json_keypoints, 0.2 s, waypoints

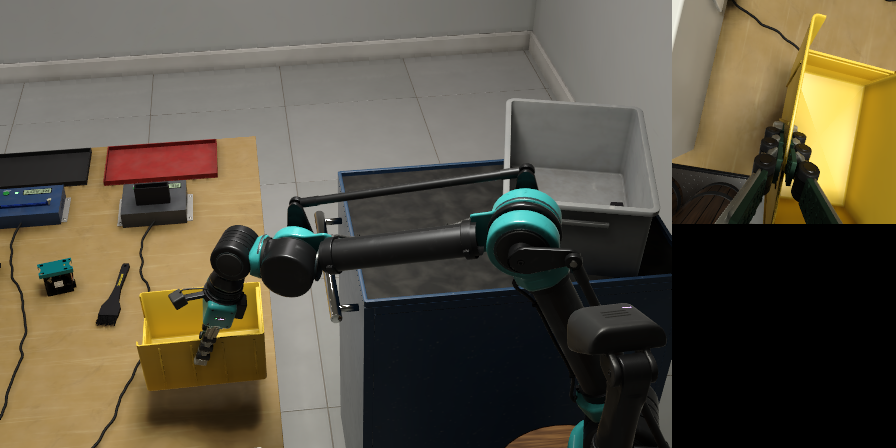R 445 689 970, 3 32 -95, 100 0 3, 2. Camera -869 573 2268, 79 -8 -61, -11 -99 -1
{"arm": {"points": [442.1, 651.0, 1083.4, 434.3, 689.2, 969.4, 456.6, 689.2, 970.1]}}

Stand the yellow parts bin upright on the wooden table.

{"arm": {"points": [435.8, 661.9, 1035.7, 430.0, 699.8, 921.6, 450.0, 699.9, 922.3]}}
